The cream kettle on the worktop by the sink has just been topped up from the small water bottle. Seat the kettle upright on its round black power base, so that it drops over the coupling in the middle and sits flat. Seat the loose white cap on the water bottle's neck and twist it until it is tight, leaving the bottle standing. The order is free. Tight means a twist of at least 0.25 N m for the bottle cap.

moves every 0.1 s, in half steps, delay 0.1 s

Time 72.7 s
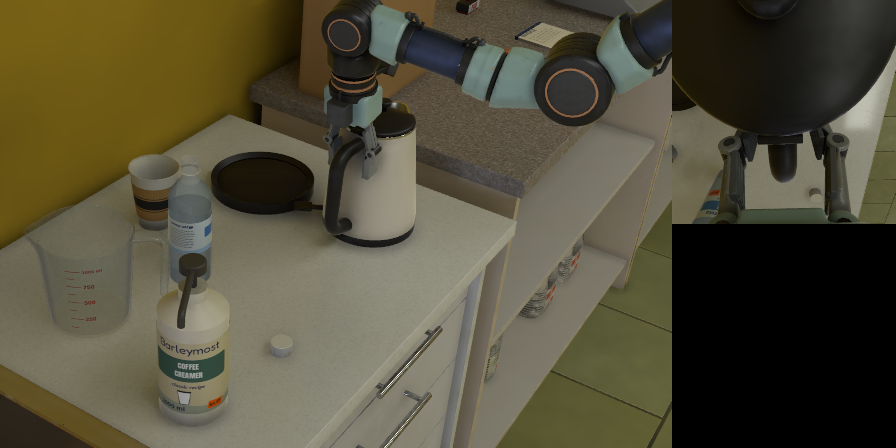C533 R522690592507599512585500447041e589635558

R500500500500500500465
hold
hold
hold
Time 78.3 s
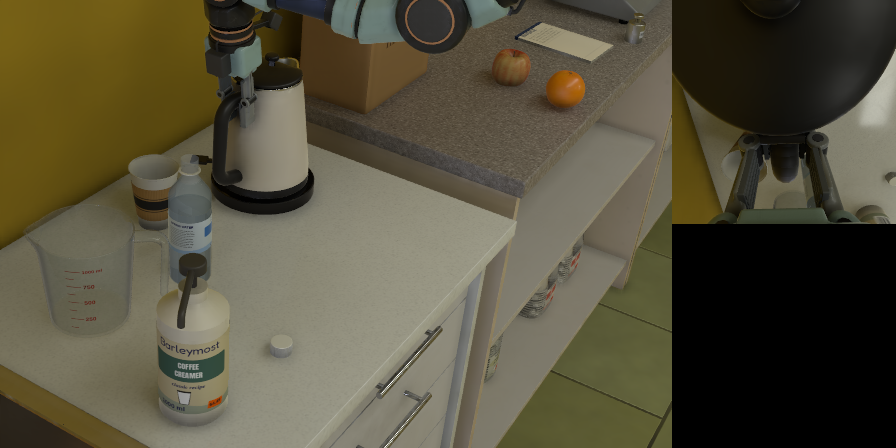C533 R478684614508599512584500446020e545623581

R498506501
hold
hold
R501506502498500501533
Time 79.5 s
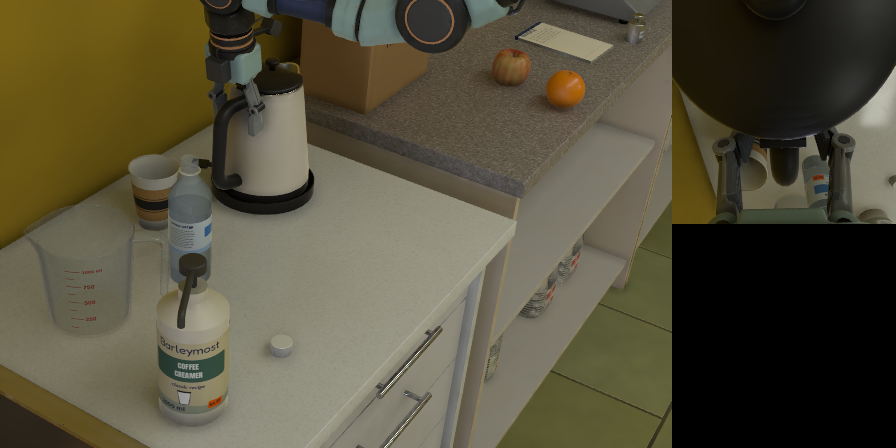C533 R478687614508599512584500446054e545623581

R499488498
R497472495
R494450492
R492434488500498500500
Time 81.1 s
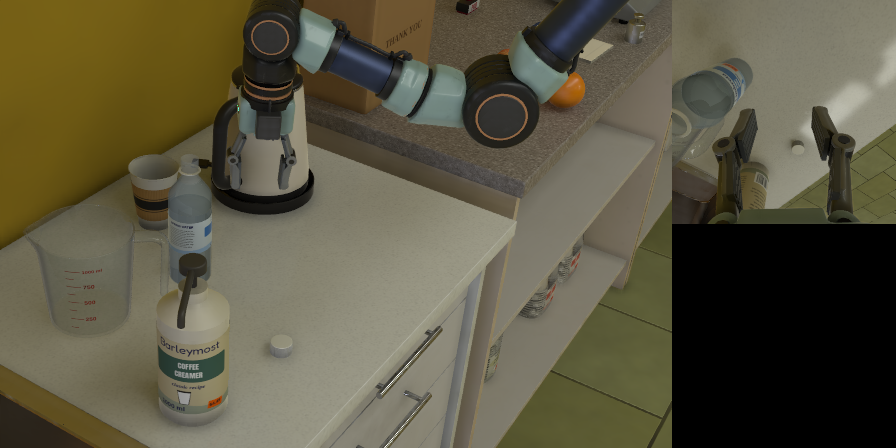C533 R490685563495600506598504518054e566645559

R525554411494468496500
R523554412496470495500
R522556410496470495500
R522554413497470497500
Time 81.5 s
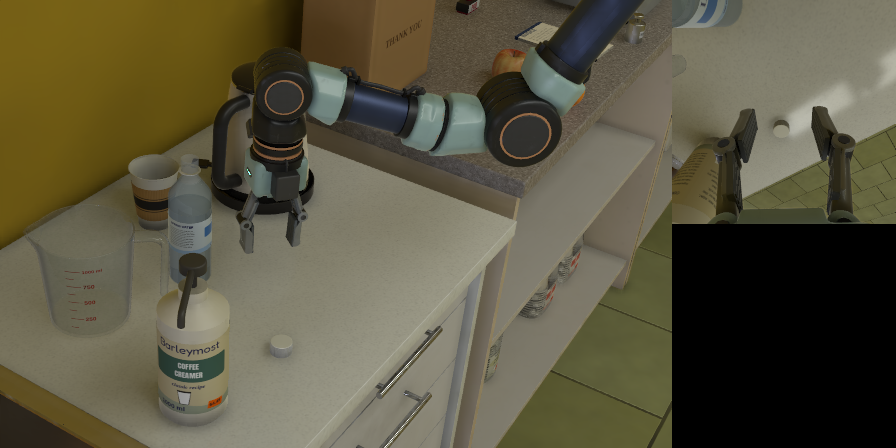C533 R495697544497600502591501541054e571648553

R519552421497472497500
R516546431497476497500
R510530451497482499500
R505518469497488499500
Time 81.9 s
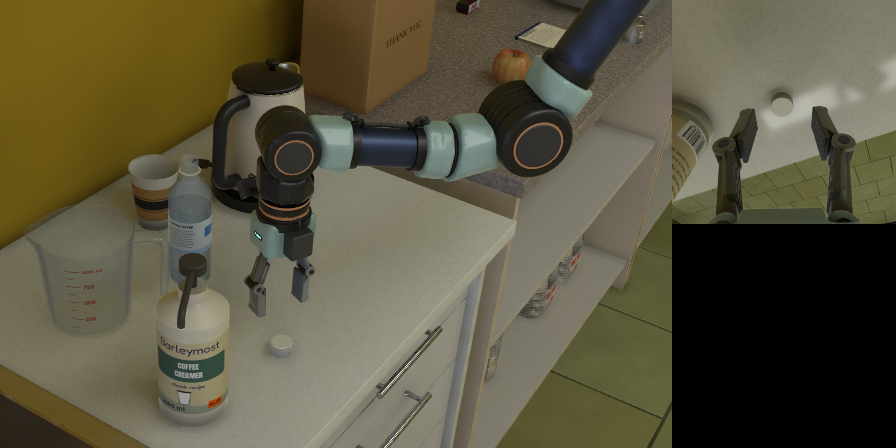C533 R499708527500600500581500558054e573648548

R501508488
R501502497500500500500
hold
hold
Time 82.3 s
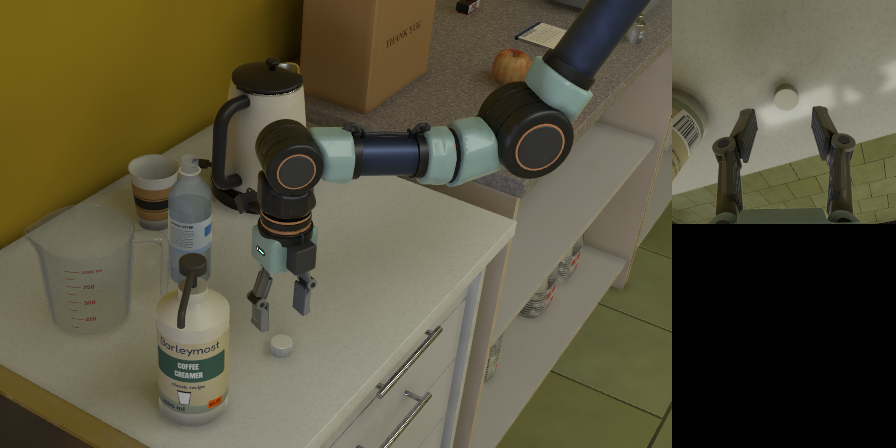C533 R499709525500600500579500561054e573648546

hold
hold
hold
R502500499
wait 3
R500508500
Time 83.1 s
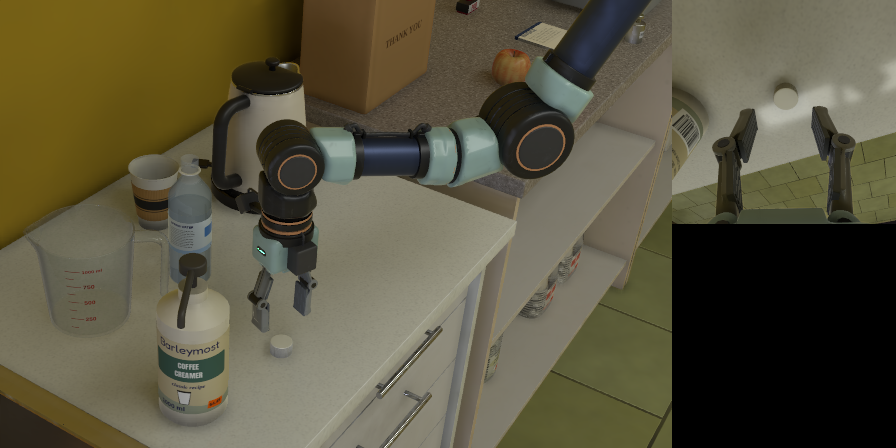C533 R500709525500600500579500561054e573648546

R502518499
R503530501
R503540501
R503540501
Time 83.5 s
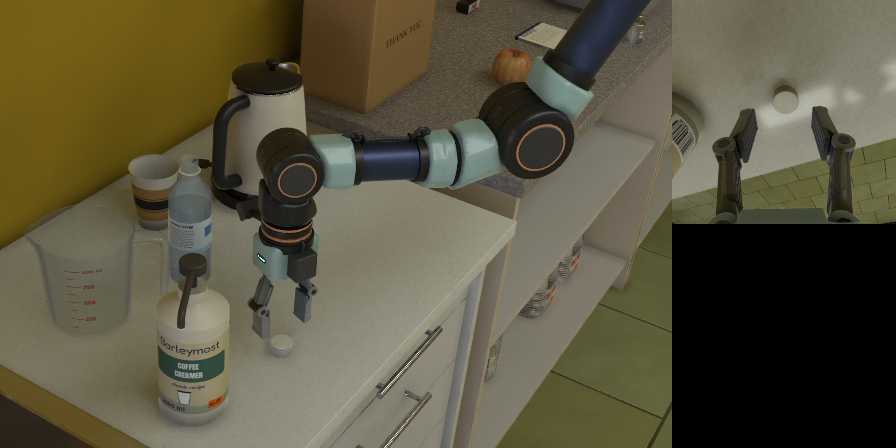C533 R500713525500600500579500561054e573648546

R502532499
R500524500
R500518500
hold
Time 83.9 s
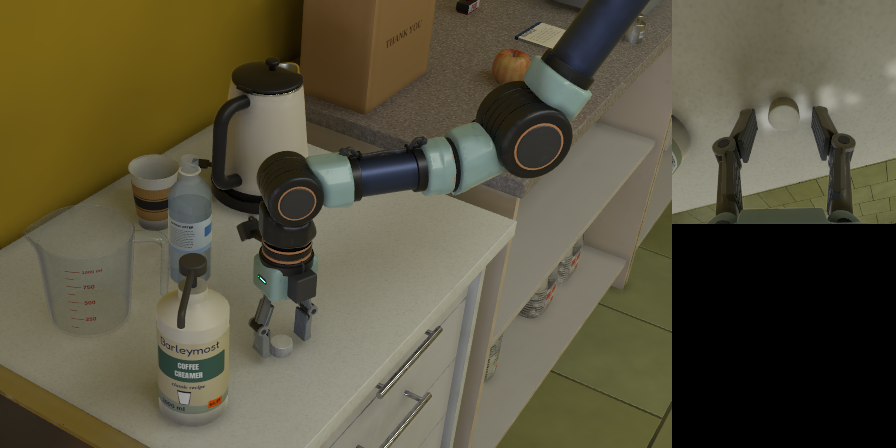C533 R500721525500600500579500561054e572648546

R500502500
hold
hold
R500500500500500500460
R500500500500500500460
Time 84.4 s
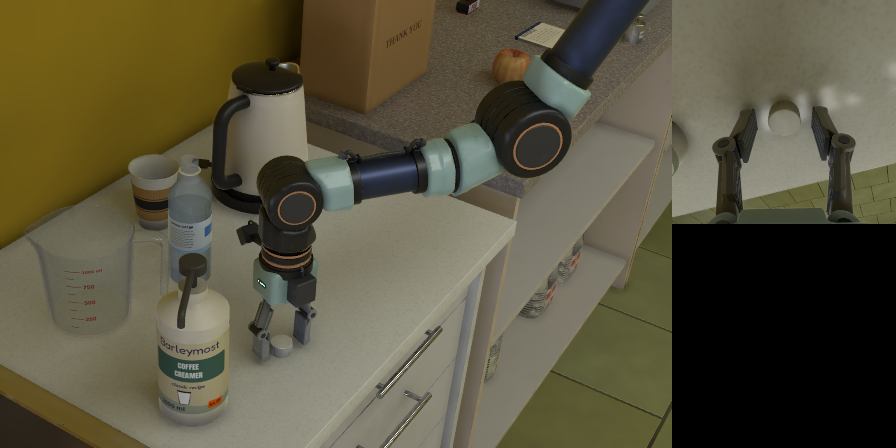C533 R500722525500600500579500561054e572648546

R500500500500500500460
R500500500500500500460
R500500500500500500467
hold
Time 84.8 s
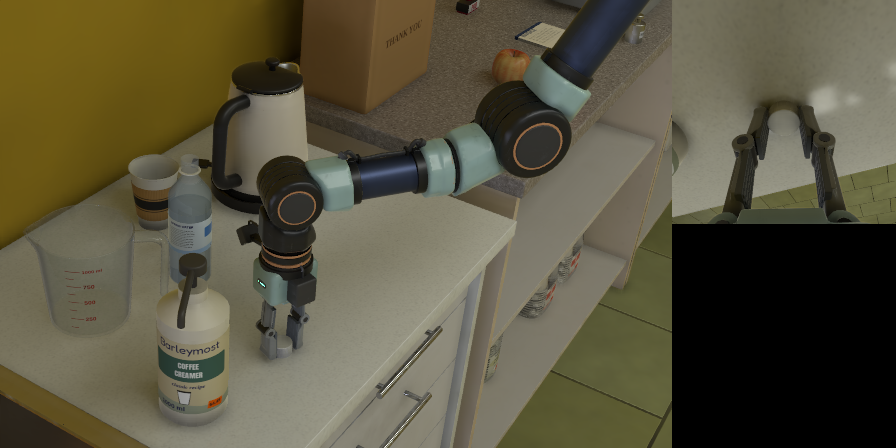C533 R500722525500600500579500561029e572648546

hold
hold
hold
hold
R500488500
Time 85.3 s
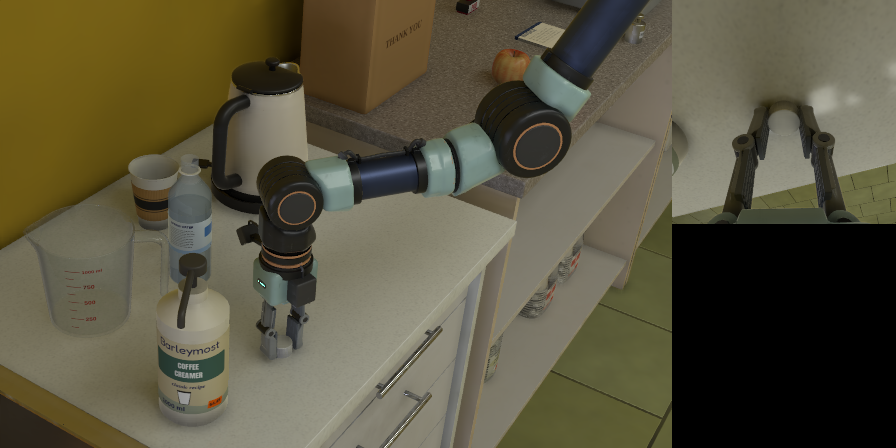C533 R500722525500600500579500561029e572648546

R500472500
R498450505500498500500
R491430513500494500500
R477418526499488498500
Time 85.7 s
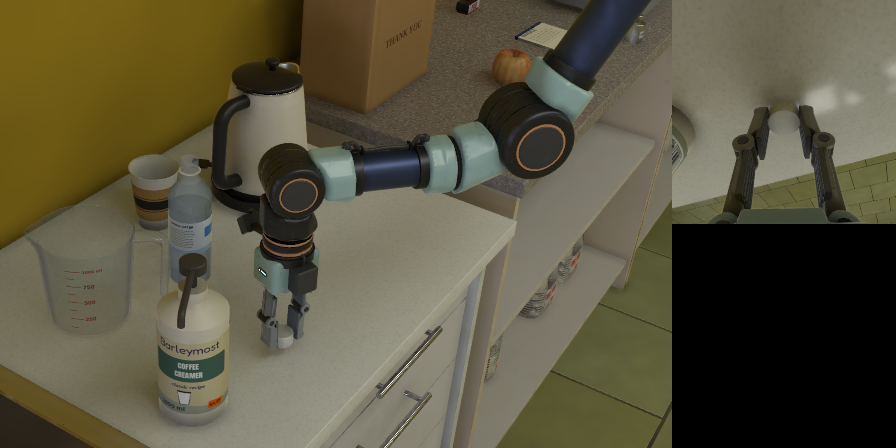C533 R500715525499600500579501561029e573648547

R465416538501484497500
R460416547502482499500
R459416550502480499500
R455420551499480498500
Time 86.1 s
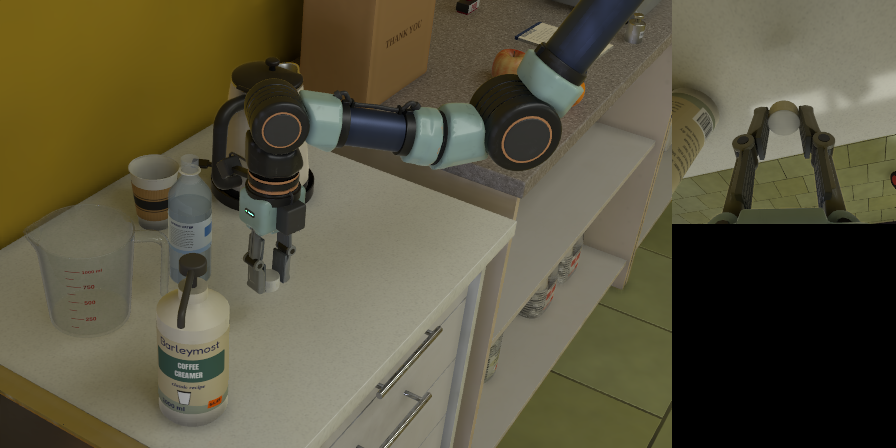C533 R494697533500600499572501570029e568646549

R454422552499482498500
R452422558502480499500
R452430558502480499500
R445434563500478500500
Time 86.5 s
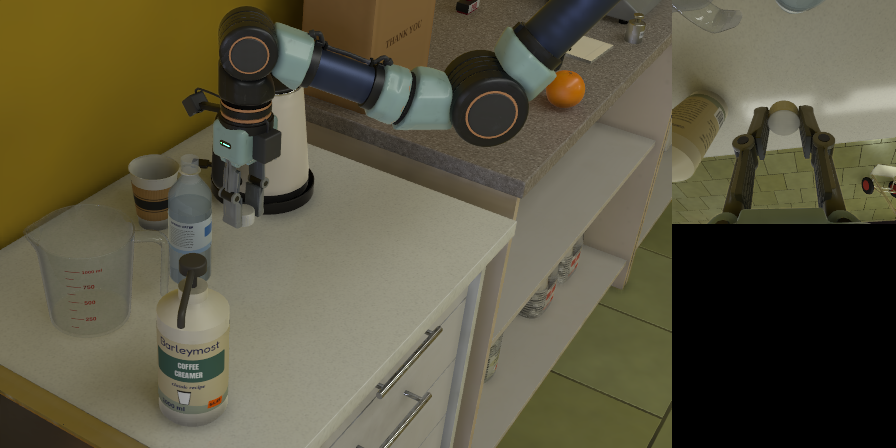C533 R484680544500600499560501580029e558640552

R442446566500478500500
R443464564501480502500
R447480557501480502500
R458492543501486502500
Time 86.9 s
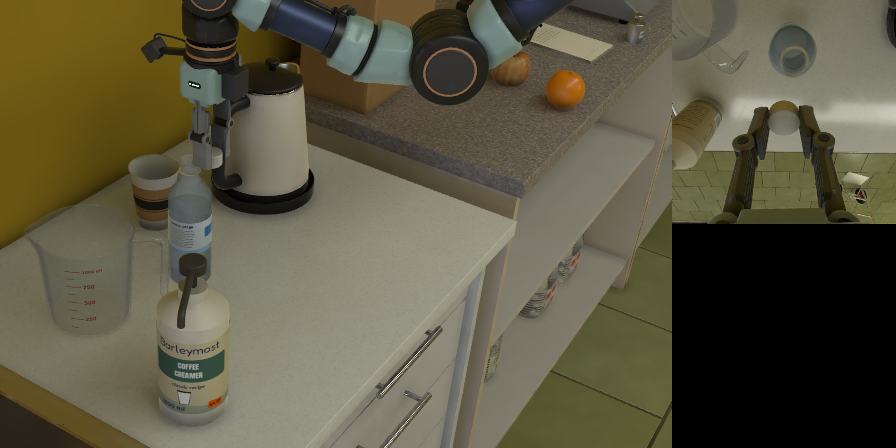C533 R472668558501600499547501588029e545629558

R475500527501492502500
R490504511
hold
hold
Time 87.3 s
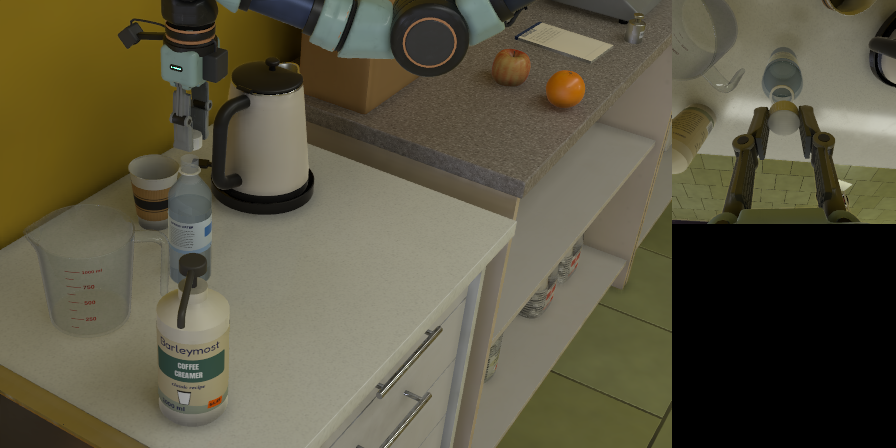C533 R465667565500600499540501592029e540622561

hold
R500500500
hold
R500506500
R501516497
R500524496
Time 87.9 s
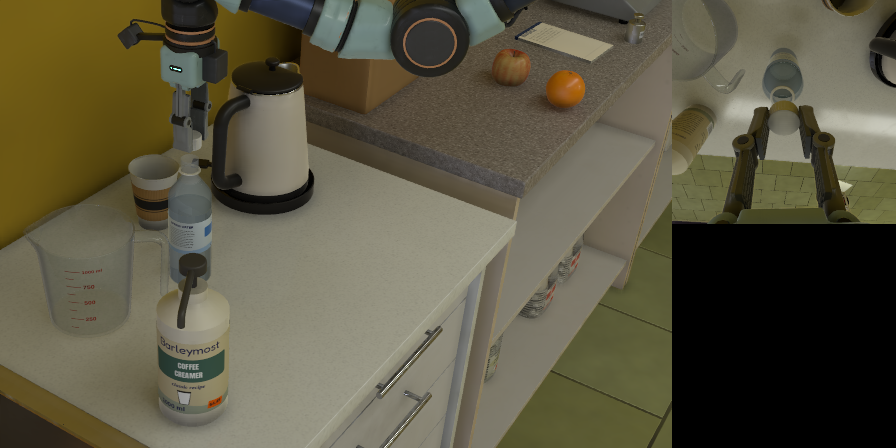C533 R465668565500600499540501592029e540623561

R500524496
R502520499
R500518500
R502522499
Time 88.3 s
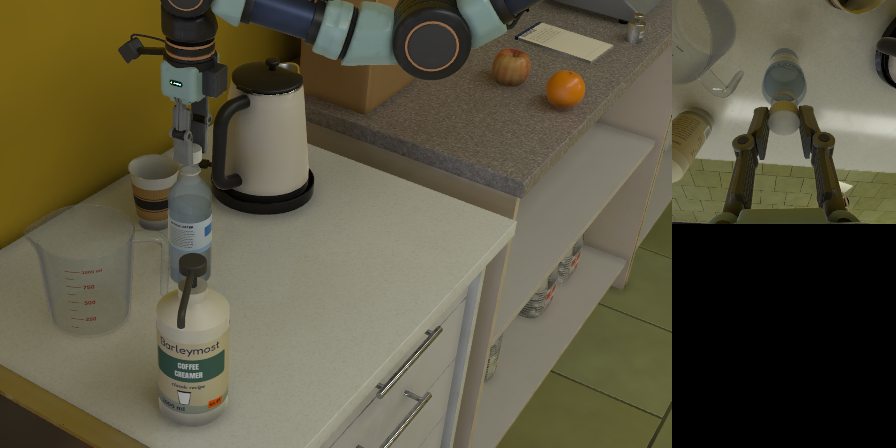C533 R465672564500600500540500592029e541623561

R506528499
R508532498
hold
hold
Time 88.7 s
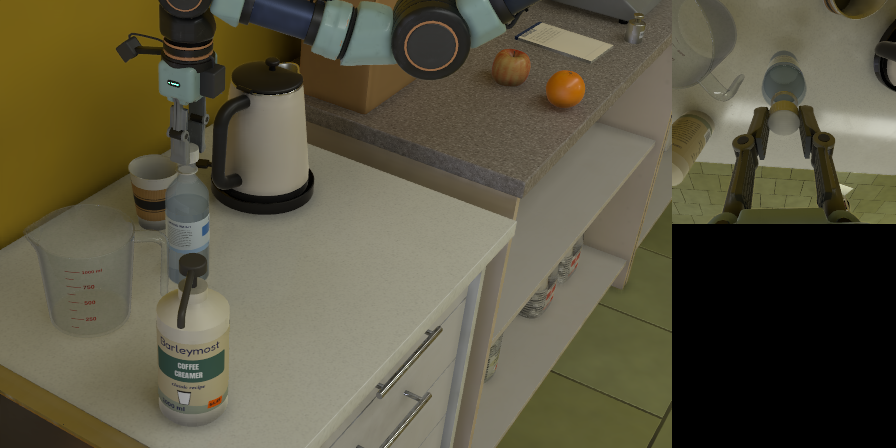C533 R464672564499600501540500592029e541623561

hold
R509526500
R509518500
R507510501
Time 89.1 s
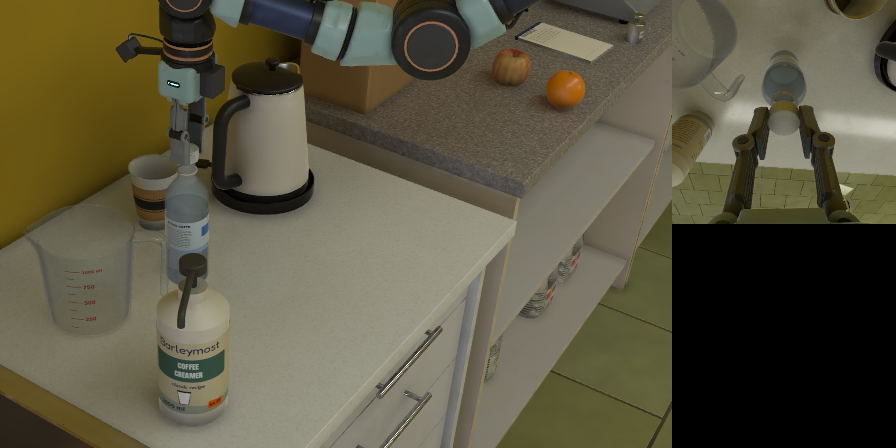C533 R464672564499600501540500592029e541623560

R507502501
R503496503
R499492503500500500500
hold
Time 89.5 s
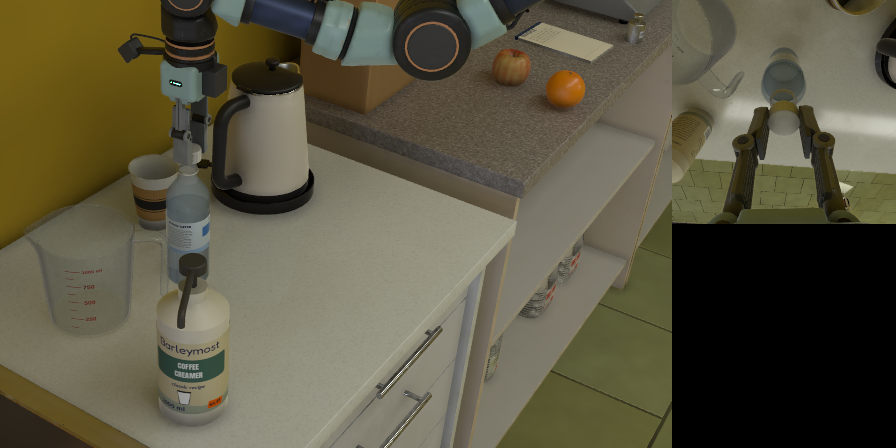C533 R465672564500600499540500592029e541623561

hold
hold
R497500499
R496502500
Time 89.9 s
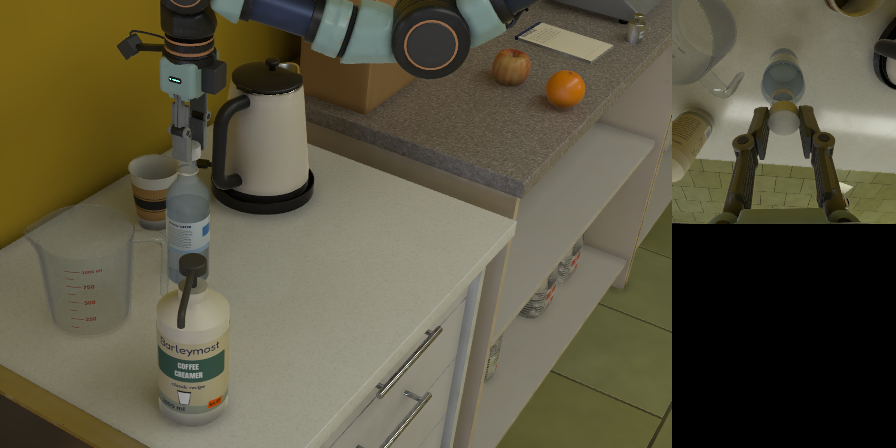C533 R465671564500600500540500592029e541623561

R496506500
R498510501
R500512500
R500512500
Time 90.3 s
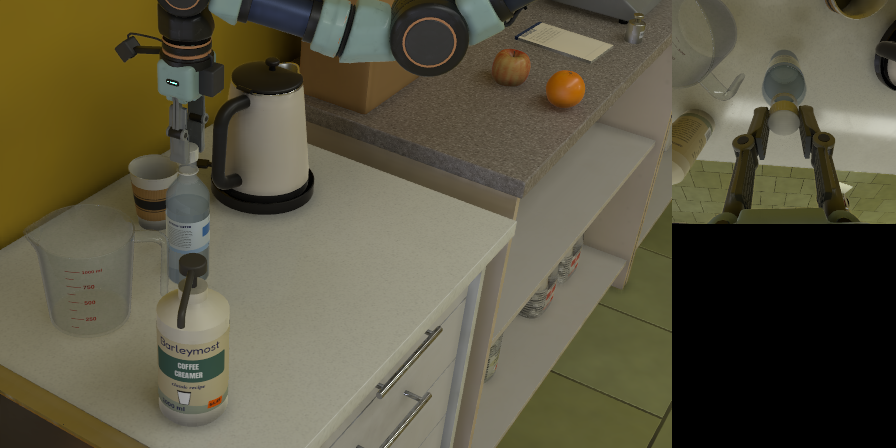C533 R464672564500600500540500592029e540622561

R502512499
R502512499
R502512499
R502510499
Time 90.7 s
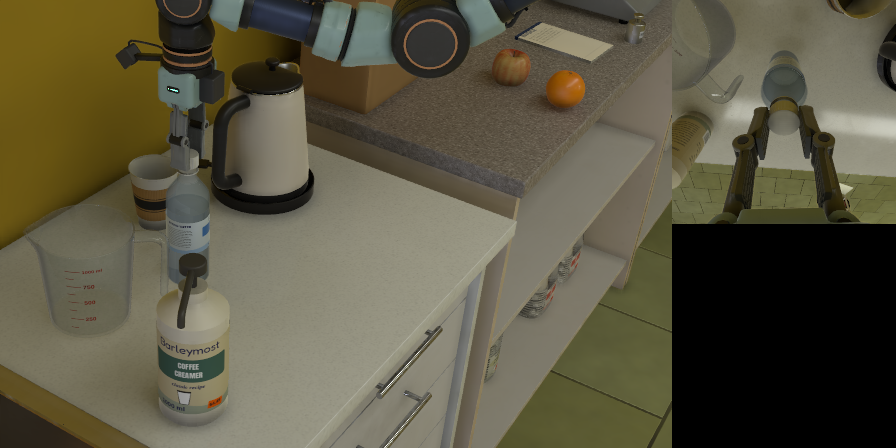C533 R464675564500600500540500592029e541623561

hold
hold
R502510499500514500500
R502512499500530500500
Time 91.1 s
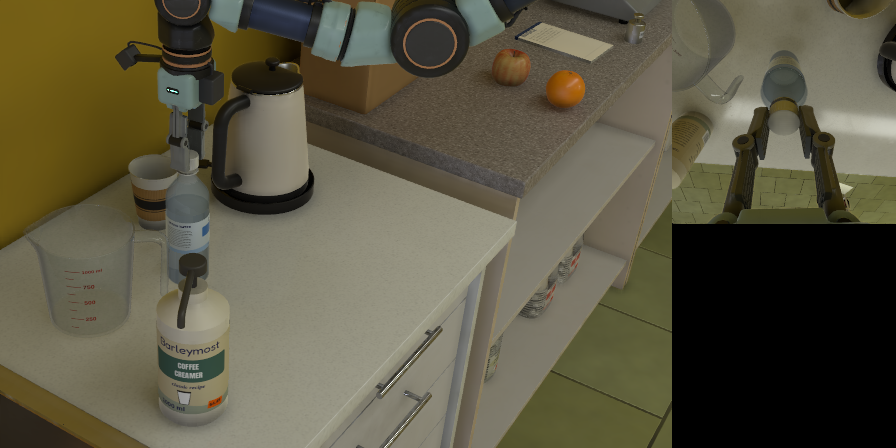C533 R464675564500600500540500592029e541623561

R503514501500538500500
R504516500500544500500
R504516500500570500500
R504516500500596500500
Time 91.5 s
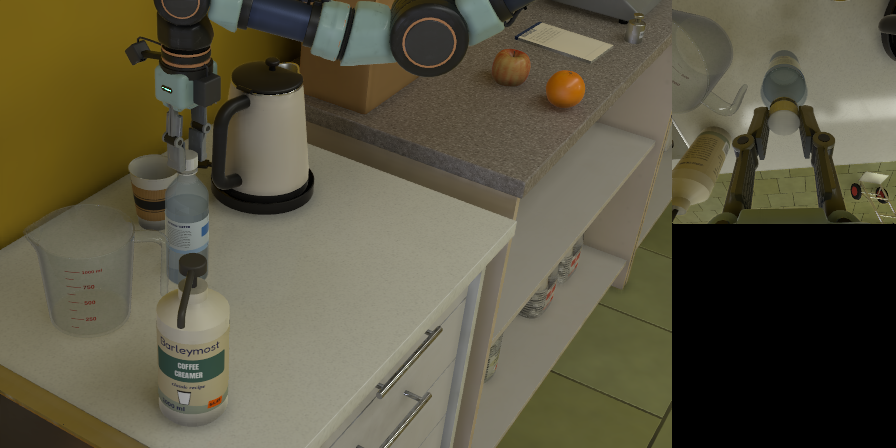C533 R464675564500600499562500578029e540622561

R504516500500608500500
R504516500500610500500
R504516500500610500500
R507514501500612500500
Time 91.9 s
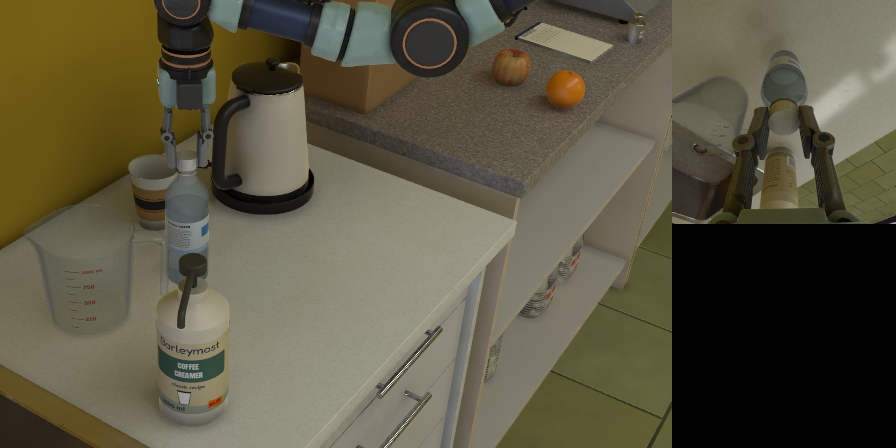C533 R464675564500600499599500513029e541623561

R507514501499614498500
R504514500499612498500
R504514500501610497500
R507514501499612498500
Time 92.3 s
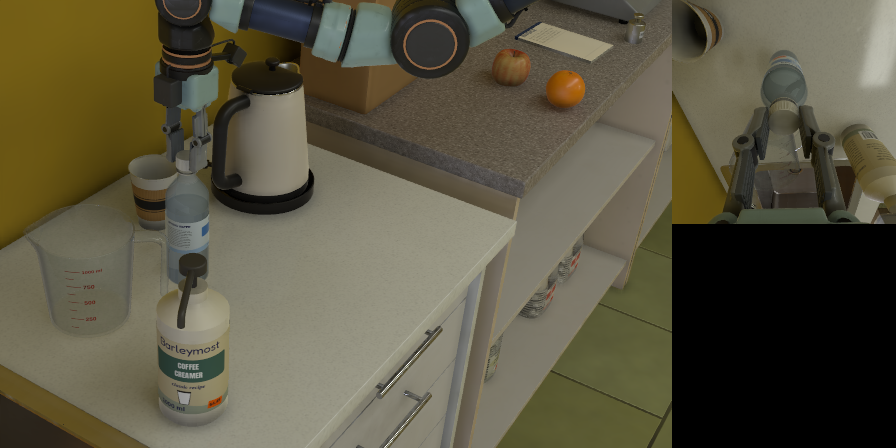C533 R464675564499600499576500435029e541623561

R507514501499608498500
R506514499499610498500
R506514499499610498500
R506512499499614498500
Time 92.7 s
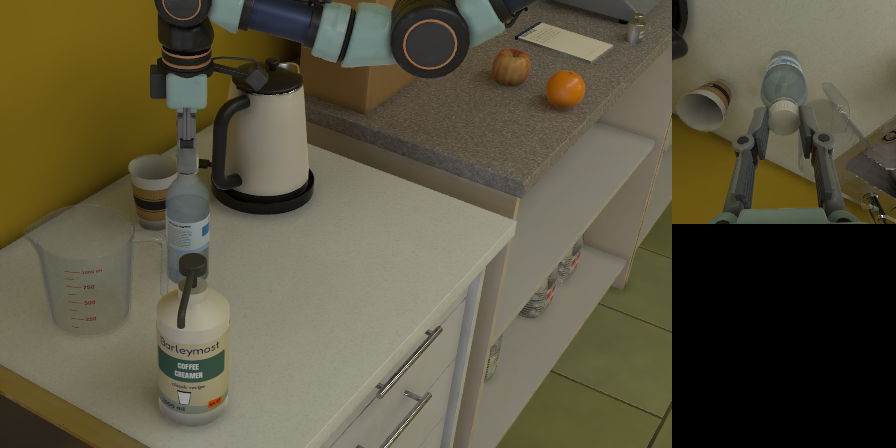C533 R464675565499600500503500400029e541623561

R506512499499612498500
R505512497499612498500
R505512497497610499500
R505512497497606499500
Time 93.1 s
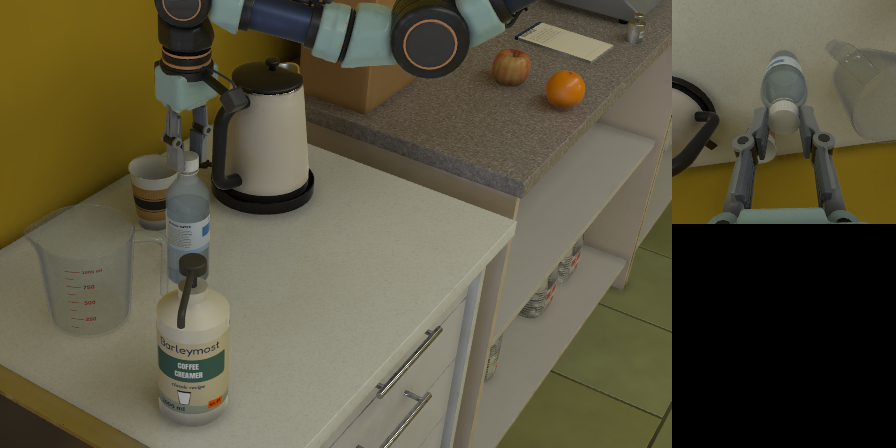C533 R464675565500600500427500431029e541623561

R506514499497582499500
R506516499497556499500
R506518499497544499500
R506520499498540501500
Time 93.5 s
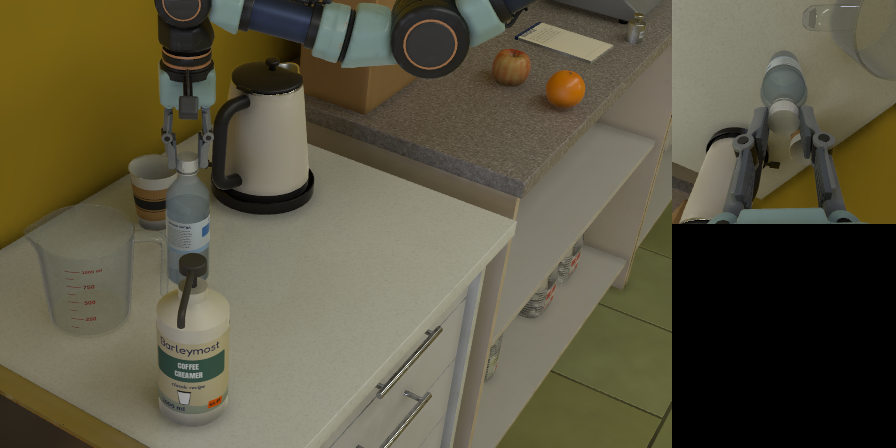C533 R464676565500600500401500486029e541623561

R508520498498538501500
R508522498498536501500
R508524498498534501500
R508524498498532501500
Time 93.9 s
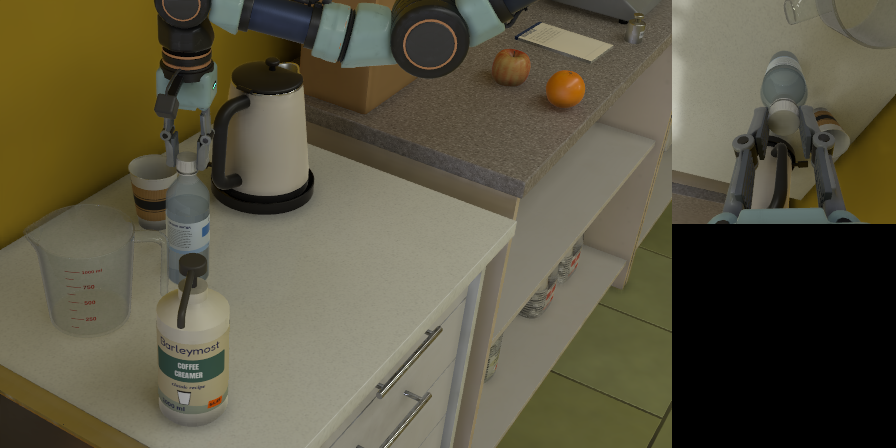C533 R464676564500600500401500514029e541623561

R508526498498528501500
R508526498498526501500
R508528498498522501500
R508528498500520500500
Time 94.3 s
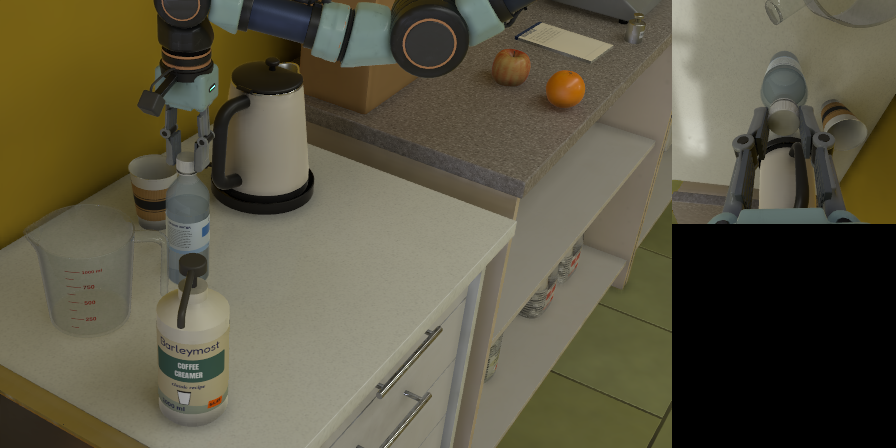C533 R464676564500600500406500535029e541623561

R510528498500518500500
R510530498498516501500
R511530499498516501500
R511530499500516500500
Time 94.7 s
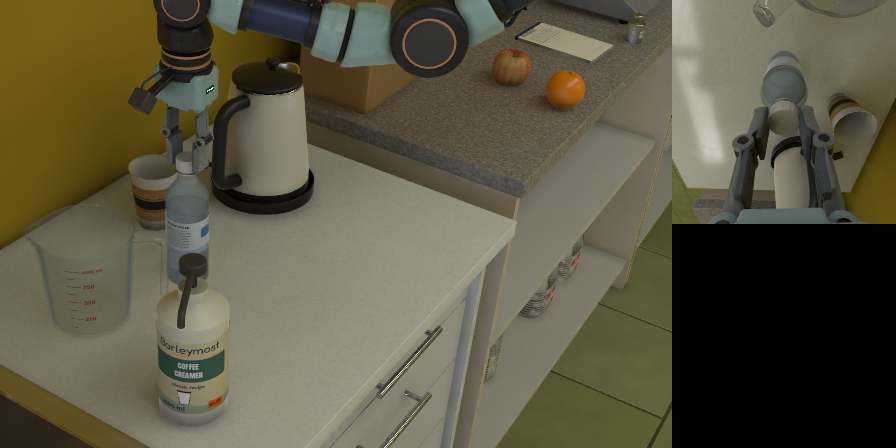C533 R464676564500600500412500547029e541623561

R511530499500514500500
R511532499500514500500
R511532499500512500500
R513532499500510500500
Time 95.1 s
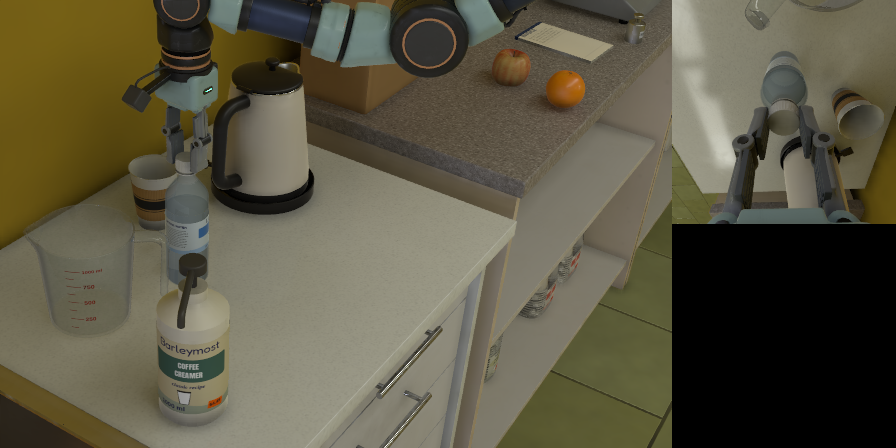C533 R464676564500600500417500556029e541623561

R513532499500510500500
R513532499500510500500
R513532499500508500500
R513532499500508500500
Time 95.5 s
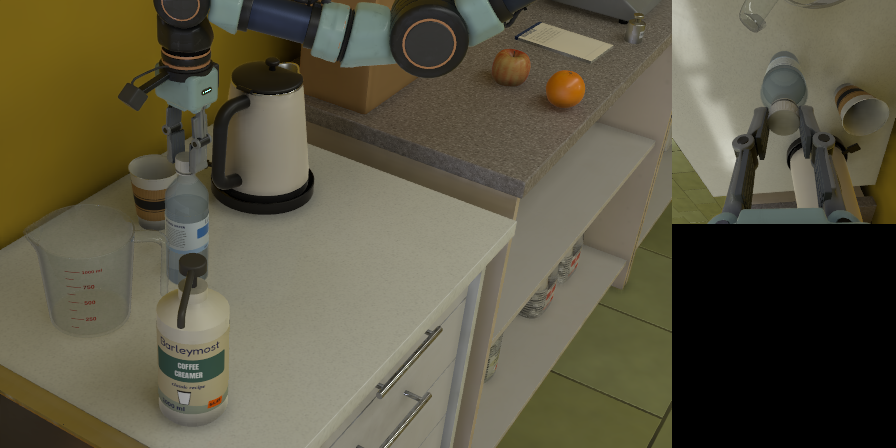C533 R464676564500600500421500561029e541623561

R513532499500508500500
R513532499500506500500
hold
hold
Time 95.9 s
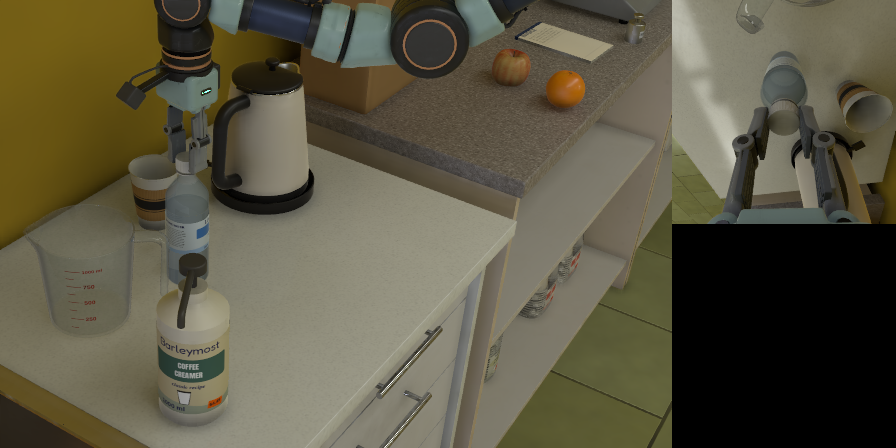C533 R464676564500600500424500565029e541623561

R511534499500504500500
R511534499500508500500
R513536499500510500500
R513536499500512500500
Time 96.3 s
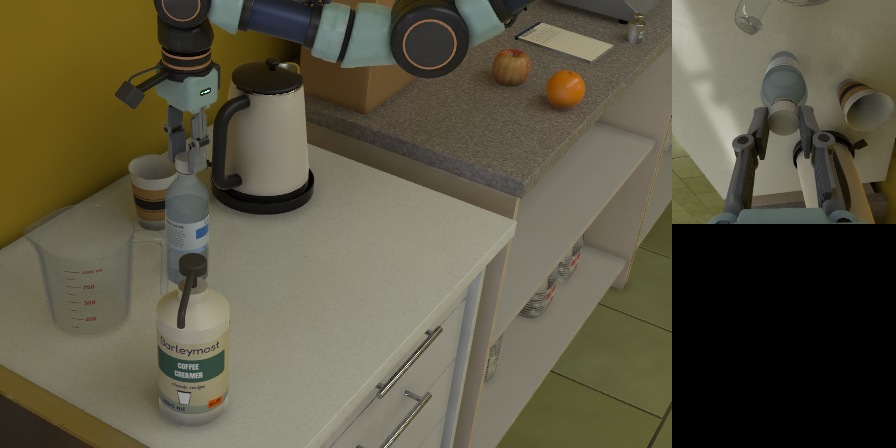C533 R464676564500600500425500567029e541623561

R513536499500514500500
R513538499500514500500
R515538500500514500500
R515538500499514498500
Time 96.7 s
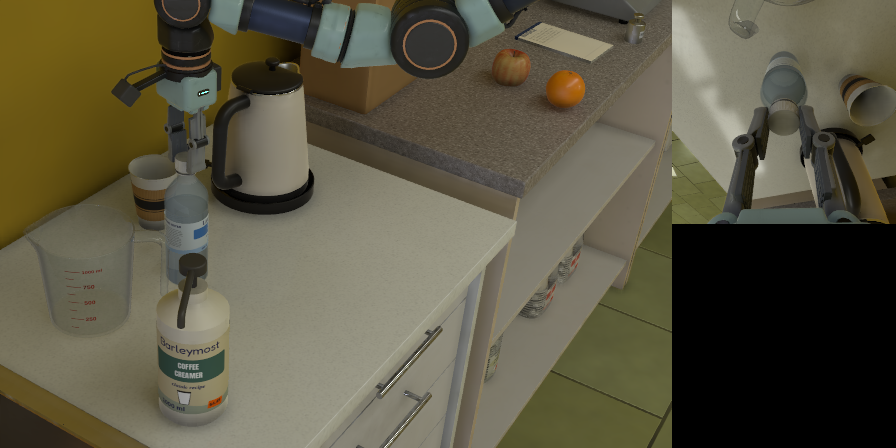C533 R464676564500600500432500573029e541623561

R515538500499510498500
R514538498500508500500
hold
hold
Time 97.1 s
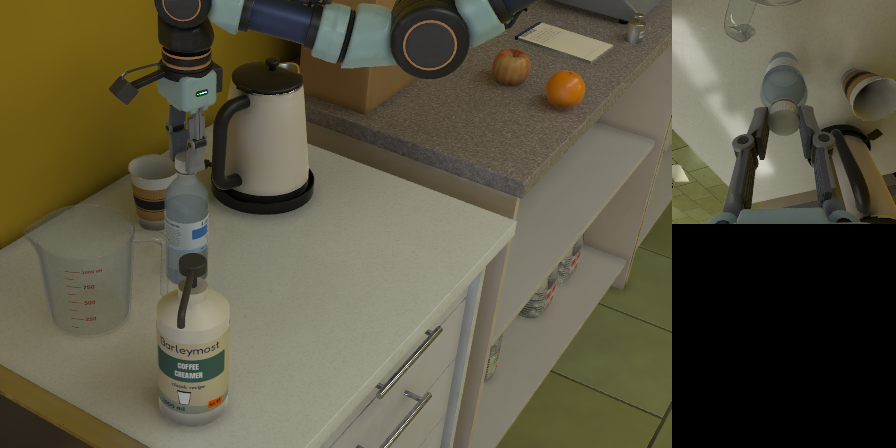C533 R464676564499600500437500578029e541623561

R511532499
R509524500
R506518499500502500500
R504510498
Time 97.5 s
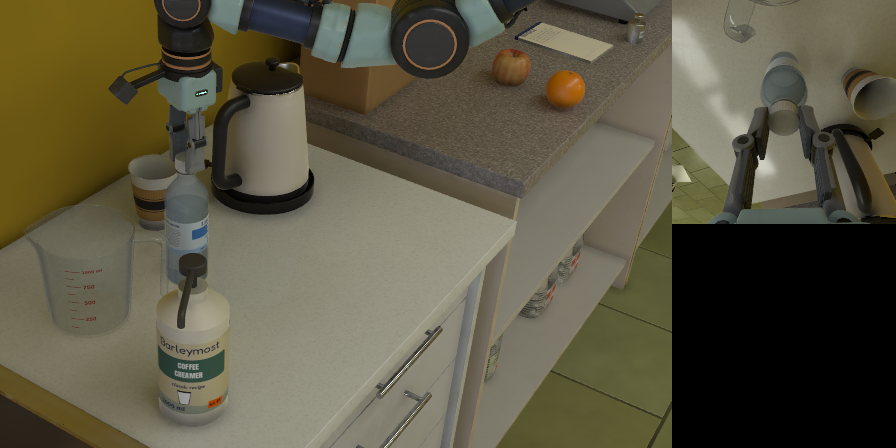C533 R464676564500600500437500578029e541623561

R502506499
R500502500
R500500500
hold
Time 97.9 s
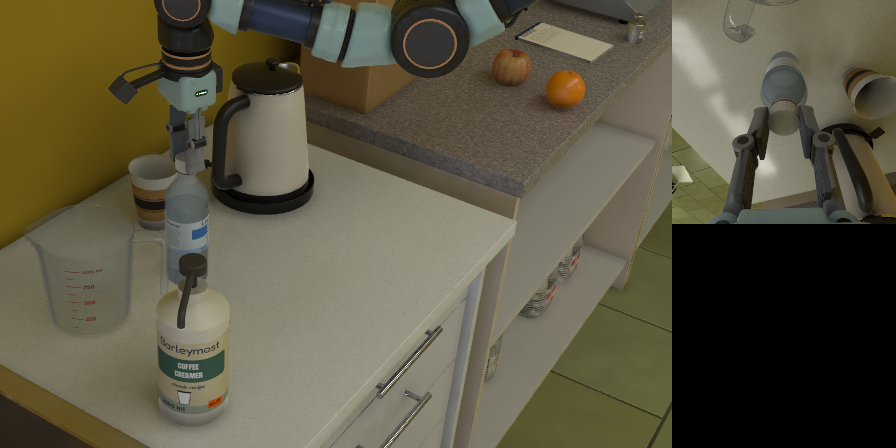C533 R464676564500600500438500579029e540623561

hold
R498500501498500501525
hold
hold
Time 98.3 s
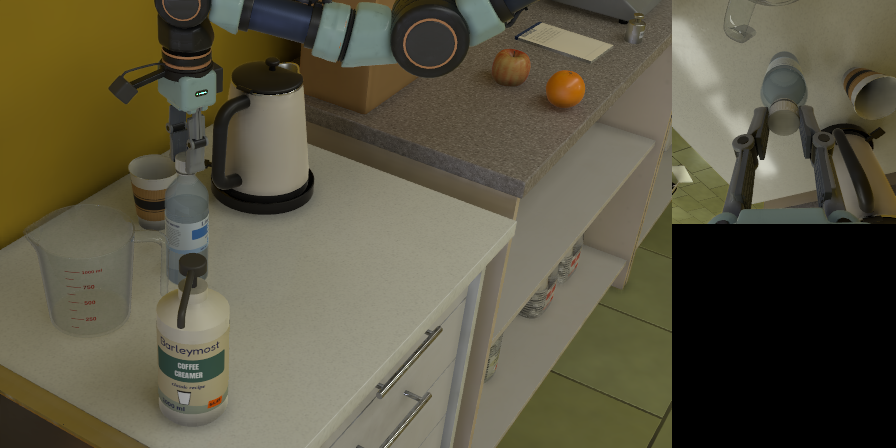C533 R464676564500600499438501579029e540622561

hold
hold
hold
hold
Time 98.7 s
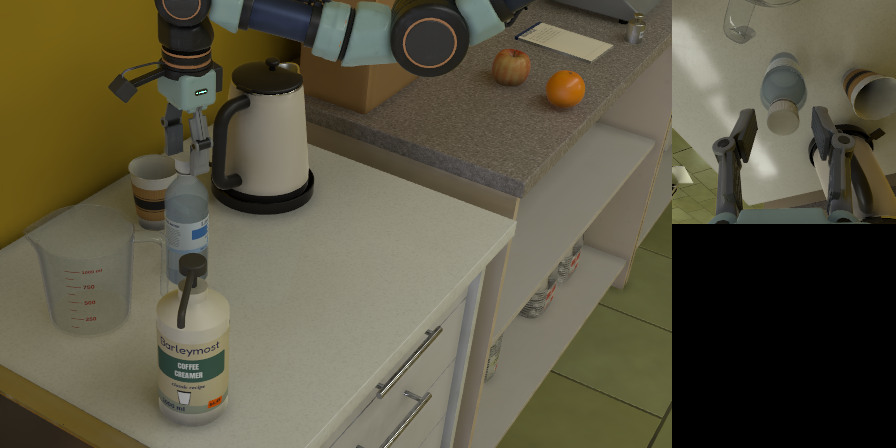C533 R464675564499600499438501579054e540622561

hold
R500496500
R500490500
R500476500502500499500
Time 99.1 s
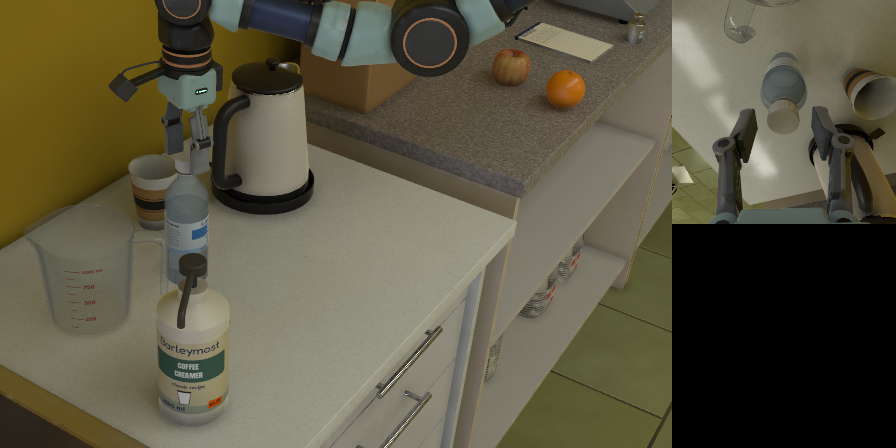C533 R464675564499600499438501579054e540622561

R500458500
R500446500
R500446500
R500454500
